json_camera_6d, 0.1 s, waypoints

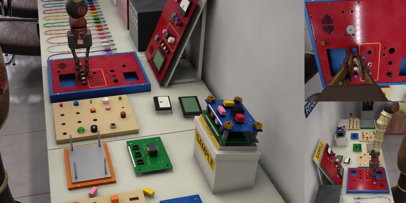R -286 -120 1795, -1 84 54, 97 -12 20, 15. Base. Camera 1744, 1 -84 -54
{"arm": {"position": [-0.286, -0.120, 1.795], "rotation": [-0.233, -0.526, 0.818, 0.972, -0.120, 0.200], "gripper": 0.015}, "base": [0.000, 0.000, 0.000]}

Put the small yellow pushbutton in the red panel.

{"arm": {"position": [-0.287, -0.111, 1.800], "rotation": [-0.233, -0.528, 0.816, 0.972, -0.123, 0.198], "gripper": 0.000}, "base": [0.001, 0.000, 0.000]}
